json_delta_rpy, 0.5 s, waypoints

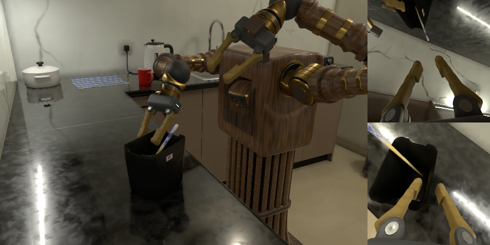R 555 196 976, 58 40 -71, 51 -86 -7, 32. L 442 360 1176, 77 3 -63, -40 80 -45, 30. Camera 785 910 1301, -39 -85 -35, -91 42 0

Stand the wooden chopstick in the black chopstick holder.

{"right": {"position": {"x": -21.6, "y": -29.0, "z": 54.4}}, "left": {"position": {"x": 0.2, "y": -0.2, "z": 0.0}}}
